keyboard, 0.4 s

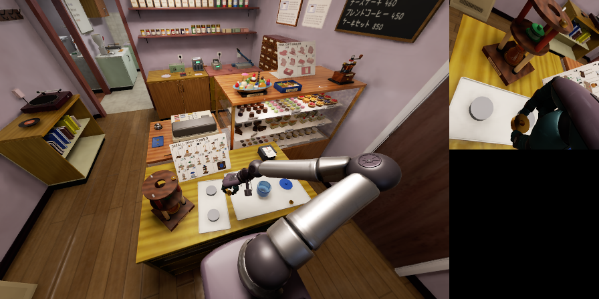R 26 712 407, 0 100 -1, -98 0 19, 11, tips 15 30 124, 15 66 125, 7 45 62, -10 43 56, -22 41 51. Base. Camera 978, 0 70 72, 100 0 0

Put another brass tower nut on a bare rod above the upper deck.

> a85 r39 s9 e2 x11
